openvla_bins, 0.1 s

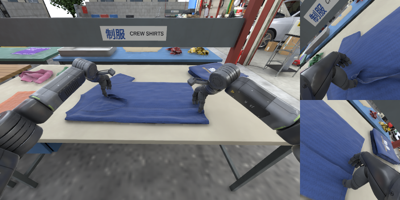R 241 29 594, 0 85 53, 1 -53 85, 55, tips 15 12 125, 21 82 126, 4 82 125, -12 82 122, -27 84 109. L -252 -53 691, 0 75 66, -2 66 -75, 55, tips 15 -12 124, 21 -82 126, 4 -82 125, -12 -83 122, -27 -84 109. Base. Head 0 24. Camera 1219, 0 -79 -62

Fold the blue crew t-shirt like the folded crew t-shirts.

128 125 132 131 128 128 146 128 128 128 128 128 128 128 128 128 128 128 128 128 128 128 128 125 131 131 128 128 147 128 128 128 128 128 128 128 128 128 128 128 128 128 128 128 128 128 128 128 128
